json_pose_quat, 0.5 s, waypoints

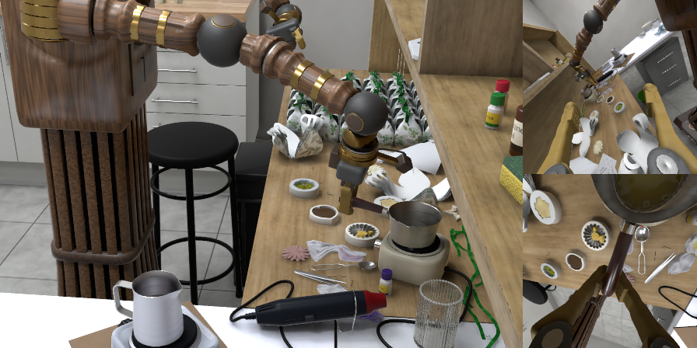R 601 -330 111, -8 27 -96, -30 -92 -24, 6. L 436 175 259, -5 -99 -16, -92 11 -38, 100. Camera 541 -1435 704, -8 90 -44, 100 9 1
{"right": {"position": [0.601, -0.330, 0.111], "rotation": [0.129, -0.979, 0.144, 0.061], "gripper": 0.006}, "left": {"position": [0.436, 0.175, 0.259], "rotation": [0.371, 0.406, -0.644, 0.531], "gripper": 0.100}}

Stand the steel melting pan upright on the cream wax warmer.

{"right": {"position": [0.602, -0.331, 0.116], "rotation": [0.130, -0.979, 0.144, 0.061], "gripper": 0.046}, "left": {"rotation": [0.371, 0.407, -0.644, 0.531]}}
